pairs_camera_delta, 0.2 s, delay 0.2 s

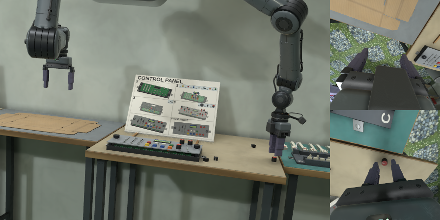R 434 163 1444, -8 98 16, 21 18 -96, 35. L -446 -101 1537, -8 98 16, 99 9 -5, 94. Base. Camera 401, 8 -98 -16

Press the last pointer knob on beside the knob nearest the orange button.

R: position x=-1 y=+16 z=+4 rotation rx=+0.4 ry=-1.4 rz=-0.7 | L: position x=+0 y=+0 z=+0 | base forward=+0 left=+0 turn_left=+0.0
